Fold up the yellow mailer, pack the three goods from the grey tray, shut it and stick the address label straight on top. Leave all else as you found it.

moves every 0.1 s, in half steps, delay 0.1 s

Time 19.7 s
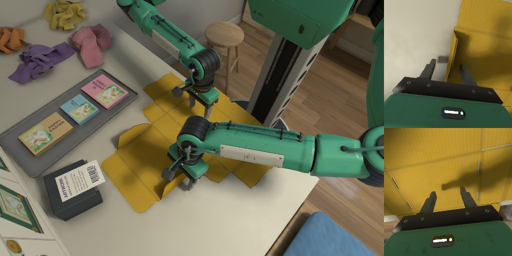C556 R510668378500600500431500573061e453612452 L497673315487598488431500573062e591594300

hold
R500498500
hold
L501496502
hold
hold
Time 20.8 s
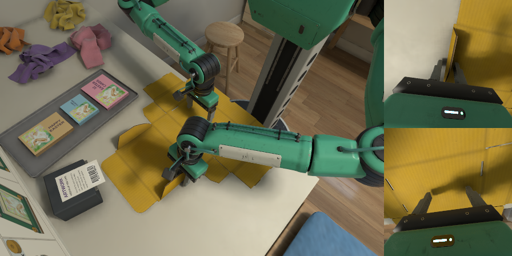C556 R510674379500600500431500572089e454613452 L497675317488599488431500572019e591596300

R501516502
R501516502
R501516502
L501500502500500500500
hold
hold
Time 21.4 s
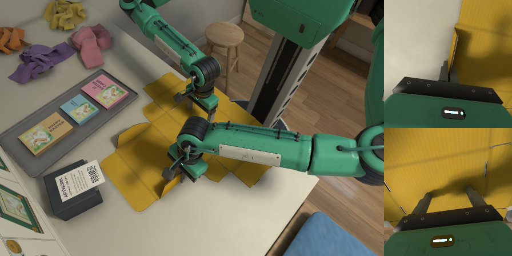C556 R510676379499600500431499572090e454614452 L497675317488599488431500572002e590596300

R501518502 L501486502491500509500
R501520502 L502470503481500518500
L506450505472500530500
L511438509465500537500
L519432516461500542500
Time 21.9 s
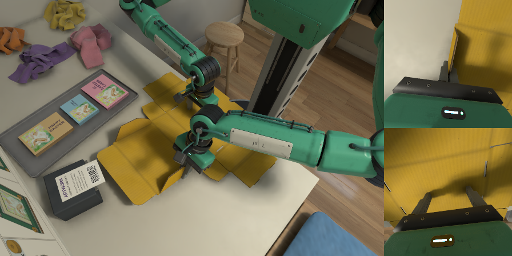C556 R510676379499600500431499572089e454614452 L498668318471591471431501572002e595594298

L522436521466500539500e532498490
L509474509495500506500e504486495
L493516493526500472500e478478501
L489532491540500457500
L493524497542498458500
